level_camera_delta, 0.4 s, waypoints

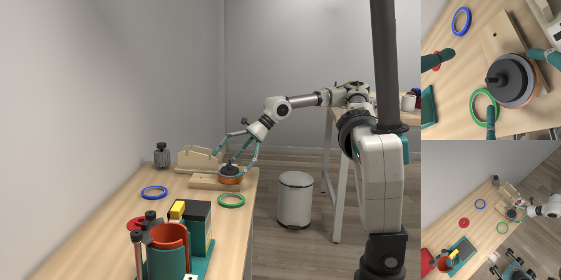R 57 500 1275, -69 70 -19, 67 72 18, 123, tips 0 -68 200, 58 34 199, -59 34 199. Base. Camera 596, 0 30 95, 100 2 0

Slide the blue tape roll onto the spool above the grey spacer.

R444463491500499501502t500499500i501501500m499500500 B499500500
